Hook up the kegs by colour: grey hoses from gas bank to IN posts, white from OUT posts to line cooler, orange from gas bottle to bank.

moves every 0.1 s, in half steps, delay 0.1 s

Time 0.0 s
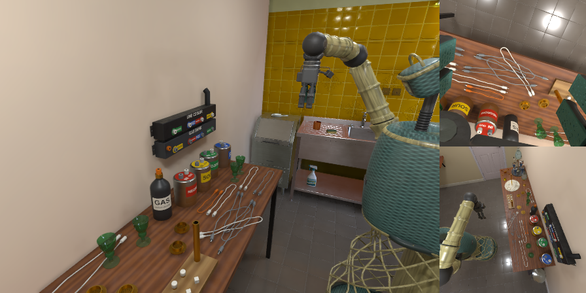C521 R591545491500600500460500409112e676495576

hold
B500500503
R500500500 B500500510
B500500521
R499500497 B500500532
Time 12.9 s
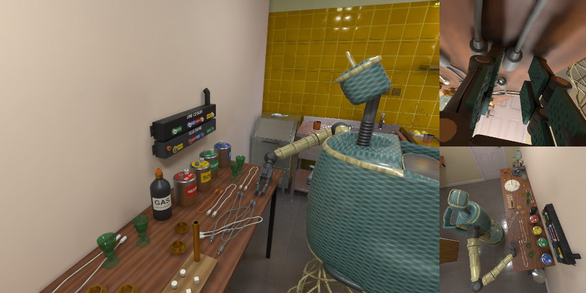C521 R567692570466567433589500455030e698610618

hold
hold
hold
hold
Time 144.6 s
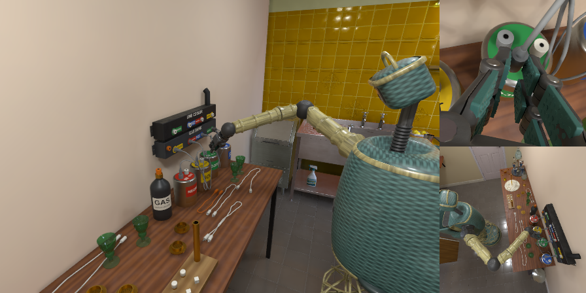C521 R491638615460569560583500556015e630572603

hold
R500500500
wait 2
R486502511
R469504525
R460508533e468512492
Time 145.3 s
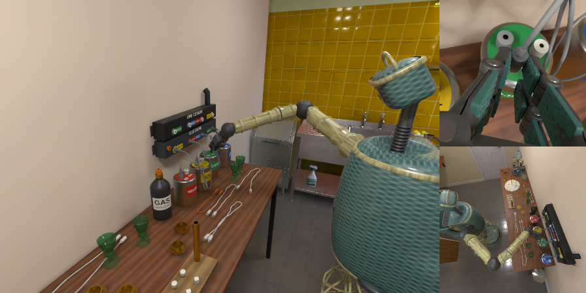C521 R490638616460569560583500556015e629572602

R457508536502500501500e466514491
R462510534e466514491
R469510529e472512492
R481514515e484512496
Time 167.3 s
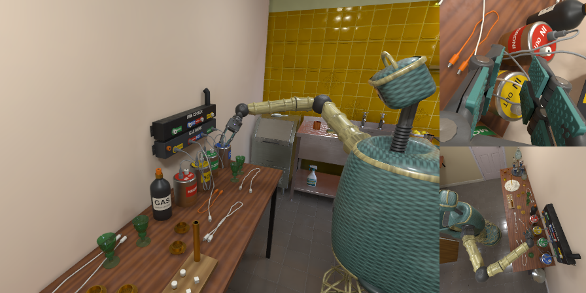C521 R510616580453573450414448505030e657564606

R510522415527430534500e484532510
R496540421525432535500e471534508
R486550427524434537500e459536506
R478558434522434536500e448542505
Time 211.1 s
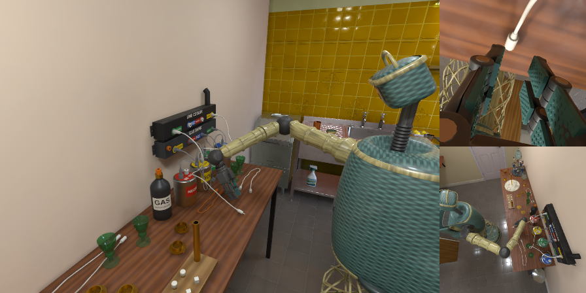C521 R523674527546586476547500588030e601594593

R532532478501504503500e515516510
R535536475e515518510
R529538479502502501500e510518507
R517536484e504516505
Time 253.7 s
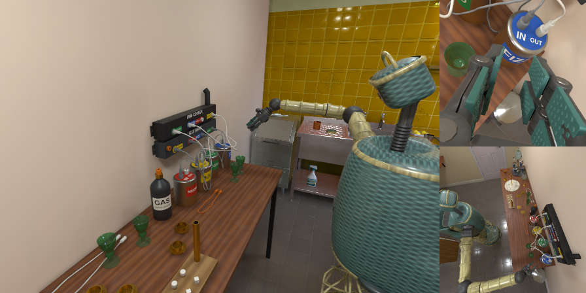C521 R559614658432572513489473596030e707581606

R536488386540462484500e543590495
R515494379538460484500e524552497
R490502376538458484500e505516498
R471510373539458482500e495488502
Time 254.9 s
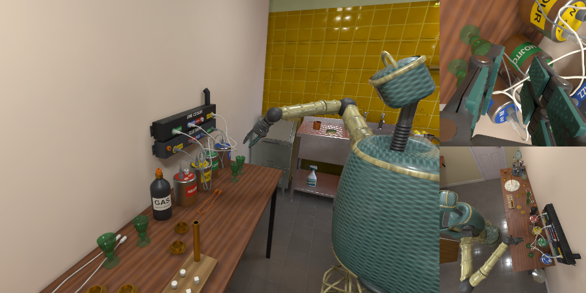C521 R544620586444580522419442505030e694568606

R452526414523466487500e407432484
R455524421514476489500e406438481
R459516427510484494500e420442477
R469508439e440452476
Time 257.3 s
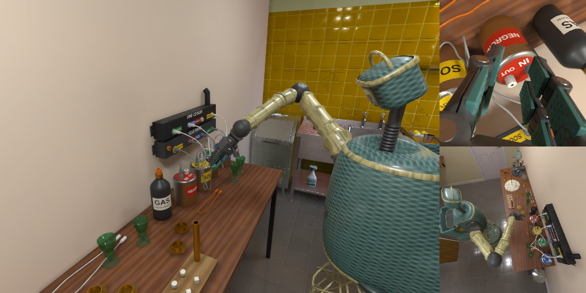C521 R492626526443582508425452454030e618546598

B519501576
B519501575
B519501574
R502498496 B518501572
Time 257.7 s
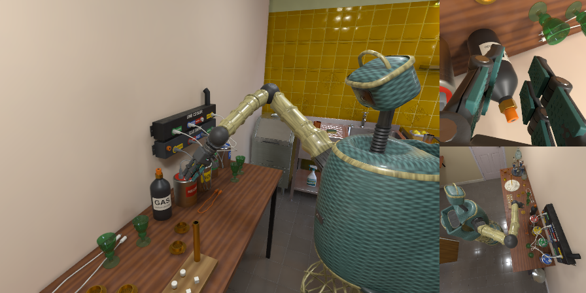C521 R466626487442582495438452438030e572546586

B515501564
R503498499 B514501559
B512501550
R502498501 B509501539
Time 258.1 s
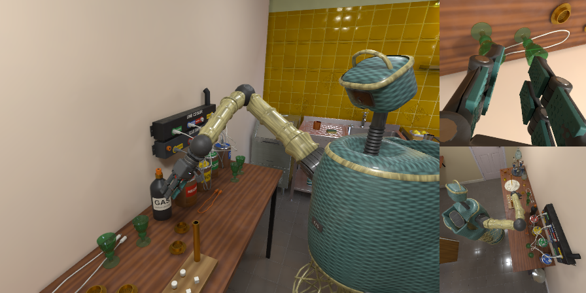C521 R451626452444582484450452427030e535545568

R501500503 B506501528
R504498505 B504501517
R504498505
hold
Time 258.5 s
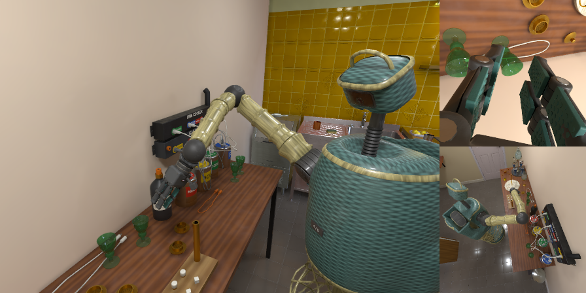C521 R448626439446582480456452424030e521546558

hold
hold
hold
hold
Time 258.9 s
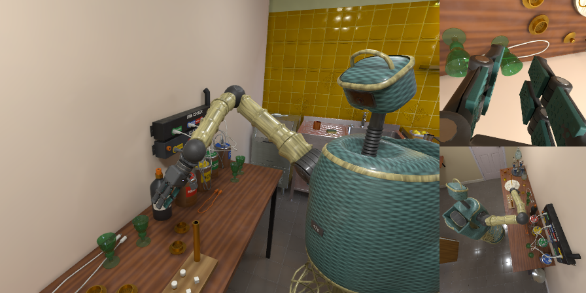C521 R448626439446582480456452424030e521546558

hold
R482504486500500500496 B500500500
R458510472502498501500
R433516456506492501500
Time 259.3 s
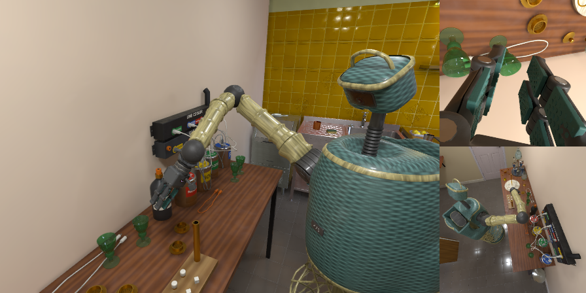C521 R446627437446581480456452424026e520545557

R416518445511488501500e443490423
R405520440514482503500e437494409
R402524438518478505500e439496405
R400522437520476506500e441504402
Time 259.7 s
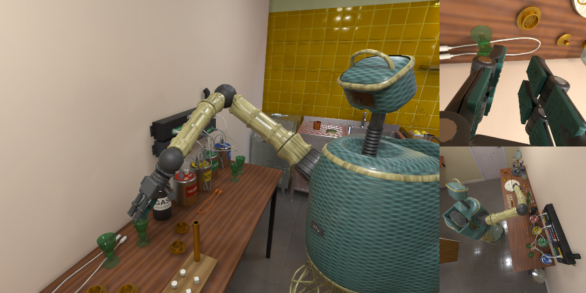C521 R427632425447583482465459416026e508543540

R401522435518476505500e442512403
R399522434518476505500e444518404
R398522436520476506500e445526402
R398524436520476506500e449536404
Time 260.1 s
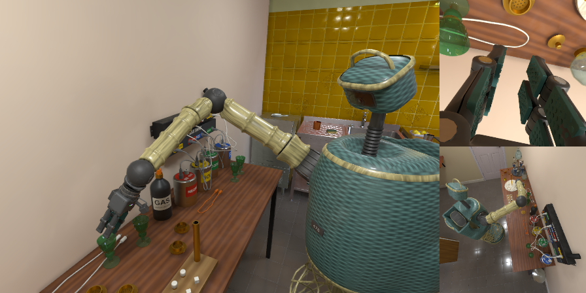C521 R405637411448584484482471406026e496545518

R398526436518476505500e451544403
R399532439518476505500e453554404
R402540442518476505500e455564405
R406554447520474506500e458574406
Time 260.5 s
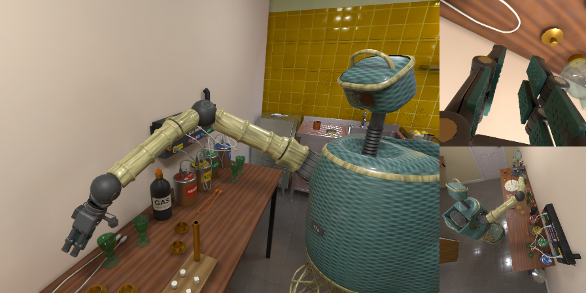C521 R383643397449585487500484401026e485555497

R411570454518476505500e462584408
R424586468516478504500e469588421
R437598479513482505500e473592434
R452600489507490504500e480586451
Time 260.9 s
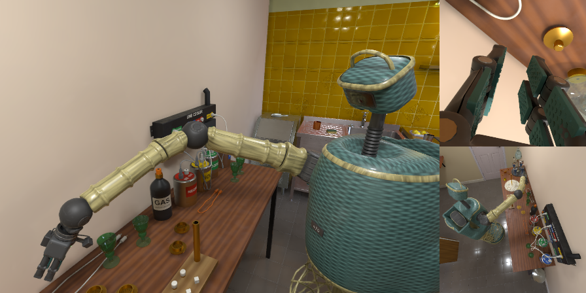C521 R366660388450586489517497401026e477573478

R463596497504496502500e487574460
R475576501e493558474
R485552499
R493524501
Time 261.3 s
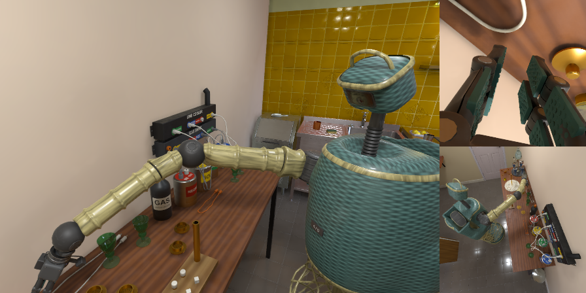C521 R358678387450586489520500402026e474589468

R499506502
hold
hold
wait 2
R500500500
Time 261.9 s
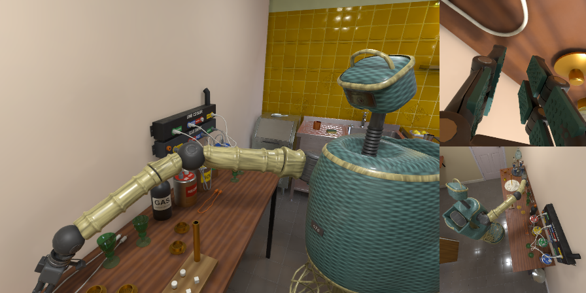C521 R358681387449585490520500402026e474592467

R499500502
hold
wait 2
R499516497502498496500
R497534496503498490500
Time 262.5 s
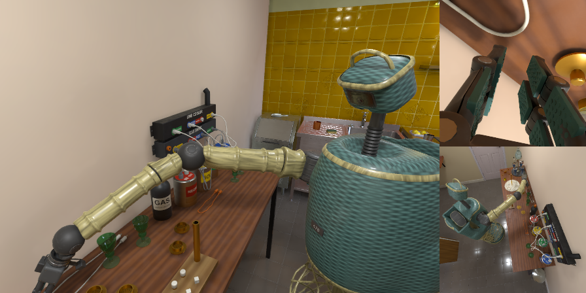C521 R357681387449585489520500402026e474592467

R497544496502500488500
R497542496501500489500
R498536499501500494500
R500528500502500496500
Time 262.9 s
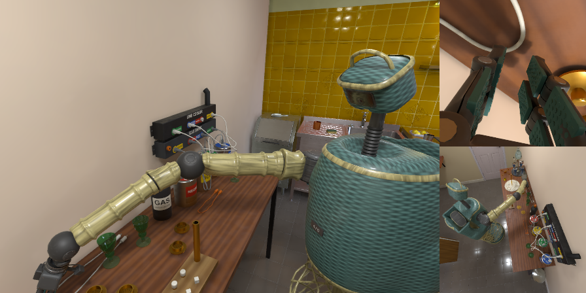C521 R357689387456589490521500402026e473601462

R501522498
R501518498
R500510500
hold
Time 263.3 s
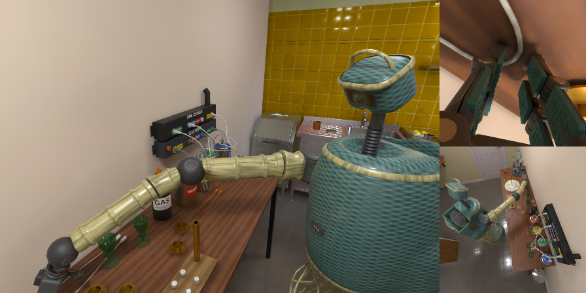C521 R357694387458590491521500402026e474605459

hold
R500506500
R500502500500500500490
R500502500500500500490
R500502500502500501478
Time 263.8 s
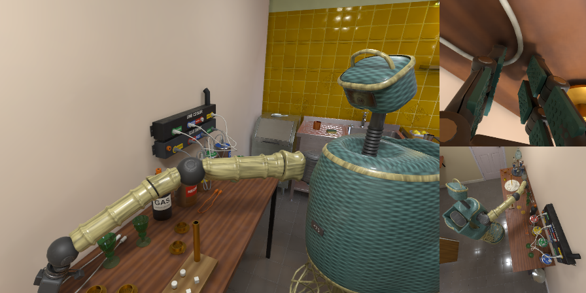C521 R357694387458590491521500402022e474605459

hold
hold
hold
hold
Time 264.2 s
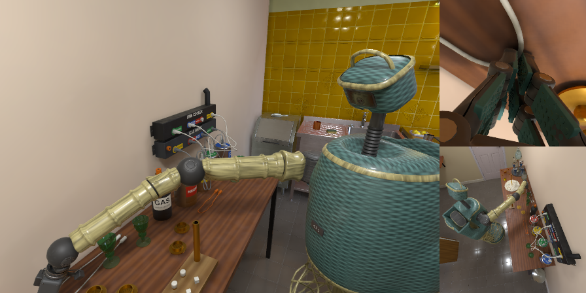C521 R357694387458590491521500402004e474605459

hold
R492486512e499502511
R481474524
R476460533499500502500
R478452534498500504500
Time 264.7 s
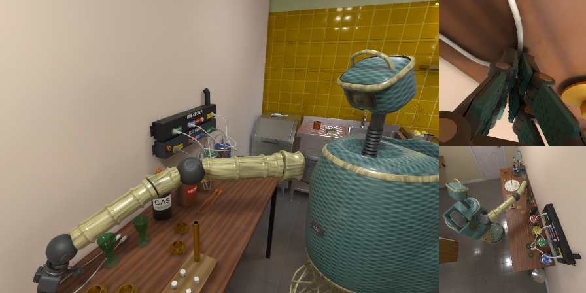C521 R355691389458590492521501402004e473605461

R488438537498498508500
R496428538497498510500
R501418541496496512500e503434573
R506416541498496512500e509436579
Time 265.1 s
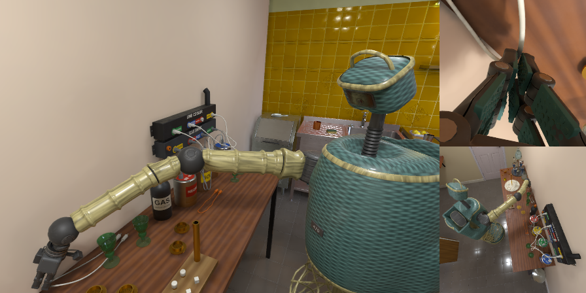C521 R351679397453588490521500402004e473595470

R508418538498496512500
R509424534496496512500
R506438528497498510500
R505458521499498506500
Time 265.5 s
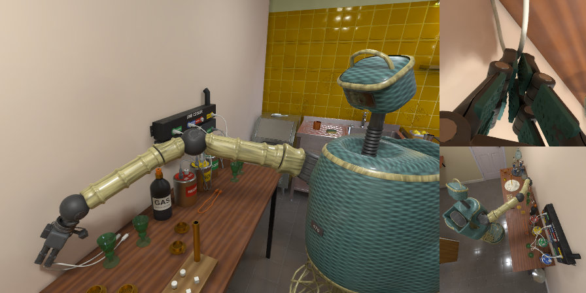C521 R353661405445582486524500403004e475581485

R503480508
R500494500499500502500
hold
R500498500
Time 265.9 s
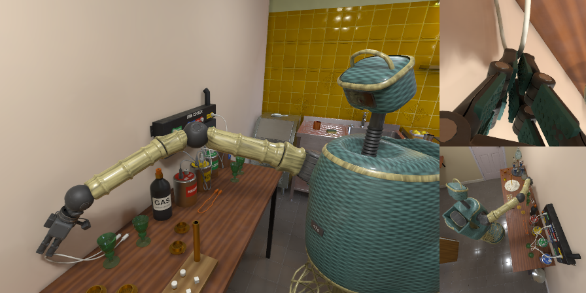C521 R353656408442580485525500403004e477576489

hold
hold
R507482513499500502500
R518460527499500506500e513470545
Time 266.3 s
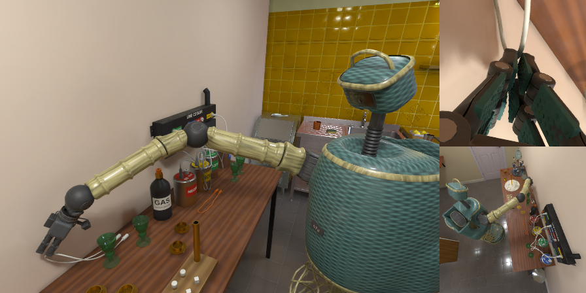C521 R353655408442580485525500403004e477576489

R526436545498498508500
R531422557497498510500
R533414562496498512500
R533412562496496512500e543450587
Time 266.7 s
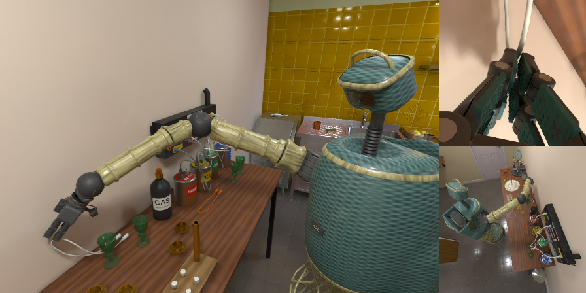C521 R358643417437576483526500403004e482566503

R535410563496496512500e545460591
R534412565496498512500e548462586
R533410562498498512500e552464583
R533408558498496512500
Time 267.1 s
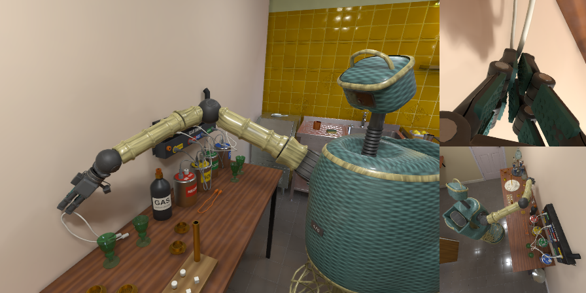C521 R365624431431569480528500404004e491556522

R531404554495496513500
R528398550495496513500e551478567
R527396543496496512500e547484561
R525394535496496512500e545484553
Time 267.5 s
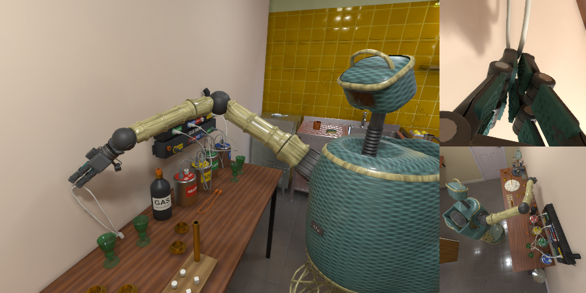C521 R371604443425561476531500405004e503550538

R522390527495494513500e542484544
R520388522495492513500e537486537
R519386519496492512500e533488533
R522390518496492512500e531488527
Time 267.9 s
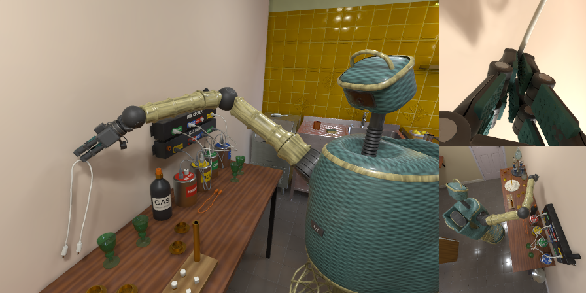C521 R376580450421553470535499406004e512547548

R534392517495490513500e537494537
R550400517494486512500e540504548
R573422520494482511500e548520563
R594450519494478511500e553540577
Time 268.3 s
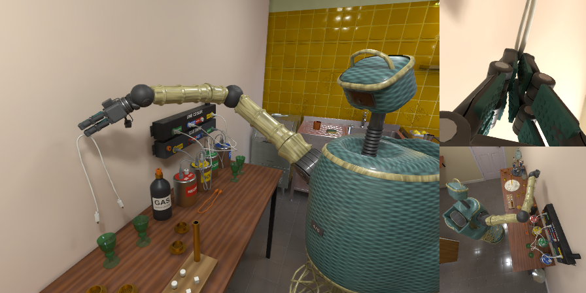C521 R383557455419545462542500409004e519546556

R605482518495474509500
R612506515495472504500
R612522510496472503500
R610528510496474503500
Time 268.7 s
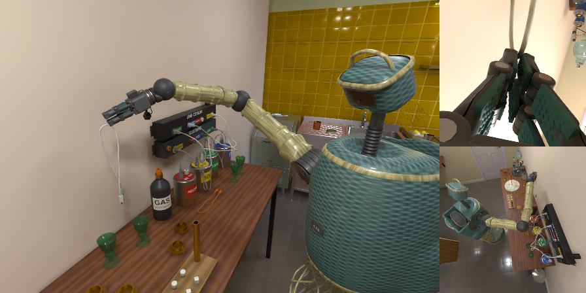C521 R405551459424538447557500418004e531556574

R613530509497474501500e549588566
R612530510497474501500
R612532510497474501500
R610532510497472501500
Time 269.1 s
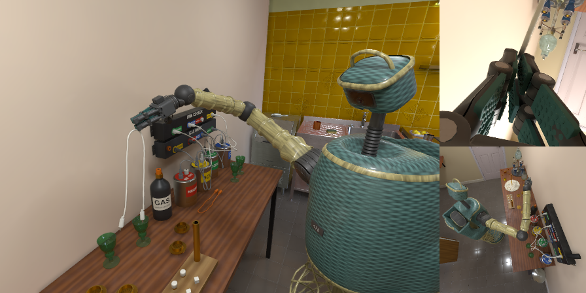C521 R429557463434535433571500430004e542574588

R608530509499474502500
R599528509499476502500
R578522506497480501500
R555514503497486501500
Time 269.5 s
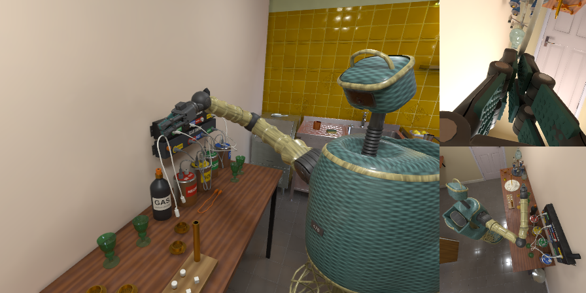C521 R452563466446532422582500443004e552592597

R527508500500492500500
R509504496
hold
hold
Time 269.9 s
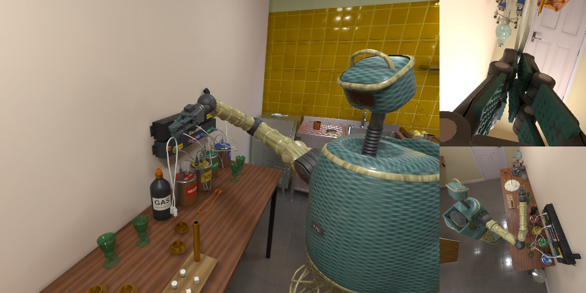C521 R459565466451531418586500449004e556598599

R500500500
B499500498
B497500490
B493500477
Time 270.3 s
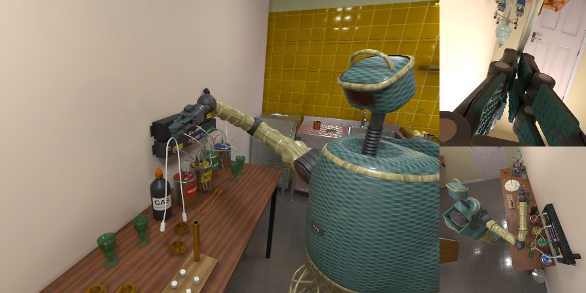C521 R459565467451531419586500449004e556598599

R505496503 B488500464
B484501454
R506496501 B481501444
R504498500 B479501437
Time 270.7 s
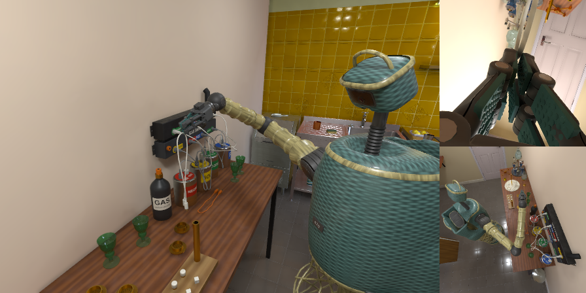C521 R469565486443531424580500440004e579598607

B477502430
R503498499500502500500 B475502425
B474502424
R505498496 B474502426
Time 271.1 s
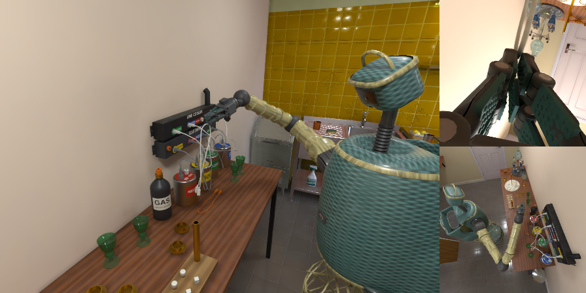C521 R494566522428531438566500425004e627598617

B475502427
B477502432
B479501440
B482501447
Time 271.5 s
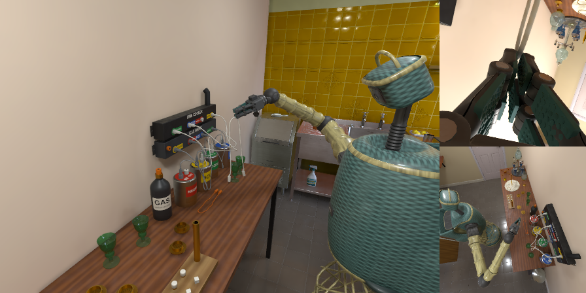C521 R529565553416531455547500412004e678598616

R493498487 B486501457
B490501468
B494500481
R491502491
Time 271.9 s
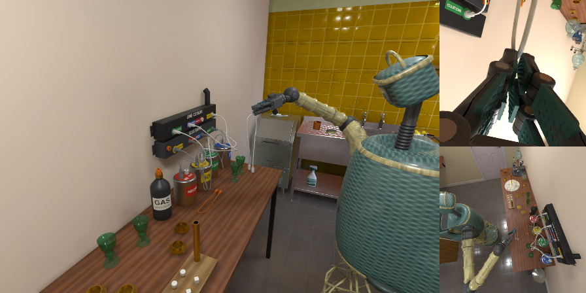C521 R553565567411531466535500406004e708596610

hold
R495504497500498500500
hold
hold
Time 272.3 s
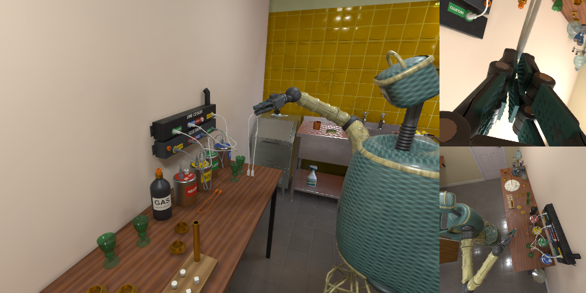C521 R553565566411532467535500406004e711596609

hold
hold
hold
R497496492
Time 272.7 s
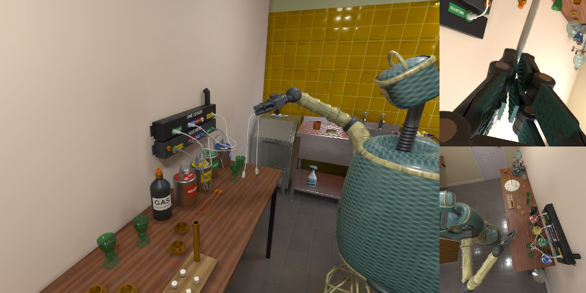C521 R554566568411531467535500406004e712598609

R497496489
R497500492
hold
R494514499500508496500
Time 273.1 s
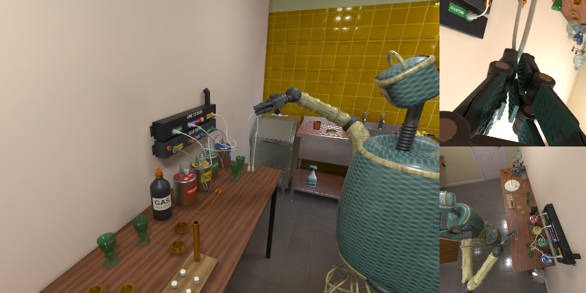C521 R554565567411531467535500406004e711597609

R487534504500518491500
R478558507501528485500
R470576502504538479500
R463586490504542475500
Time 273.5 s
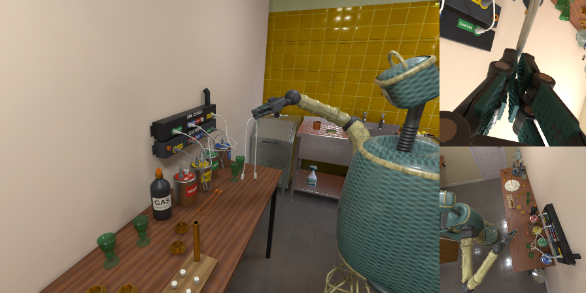C521 R551573568410537478523498403004e710596610

R458594476504540475500
R458596463504532475500
R460594452503522477500
R465588446501514480500
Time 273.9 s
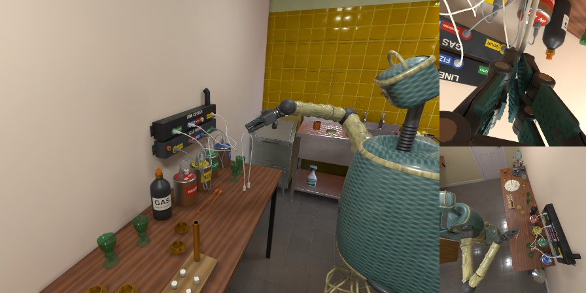C521 R543593564415553503496499400004e699582610

R469586443499508484500e416444497
R469584439499504484500
R467582433497500485500
R466578431498500486500
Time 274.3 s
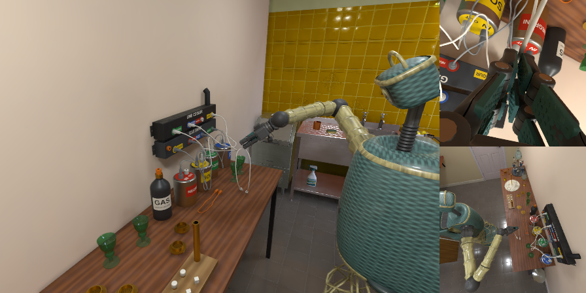C521 R535612552424564510488501401004e681569610

R471578431498498486500
R471576433498498486500
R472576436498496486500e396480480
R472576436498494486500e398488479
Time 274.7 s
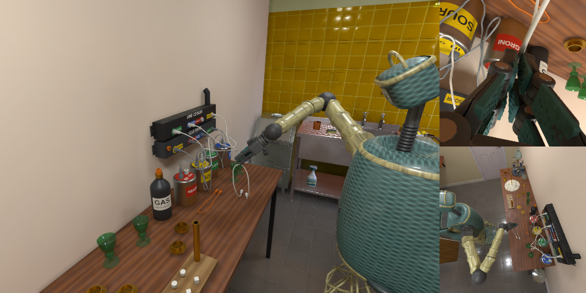C521 R529629537431572508489501401004e659559606

R473574434498494486500e399494477
R475570435499492488500
R475572435499492488500
R477572436499490488500
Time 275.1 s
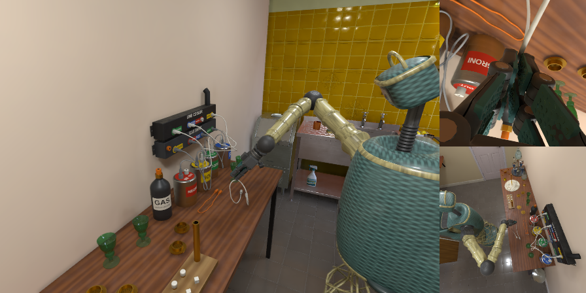C521 R523645523438579505493501400004e637557601

R477570436500488487500
R480566438500488487500
R480566438499488488500e417520468
R480564442498488490500e425526470
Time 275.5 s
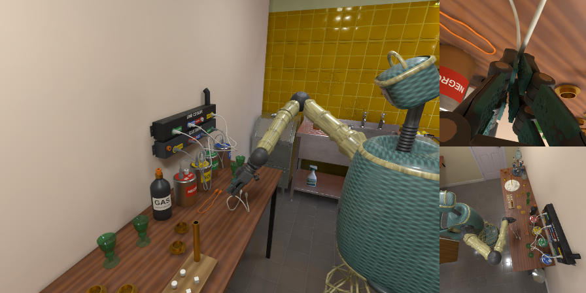C521 R518661510446584501501502400004e617558593

R482562448498488490500e431526469
R485556451500490491500e437524470
R487554455500490491500
R488552462499490493500
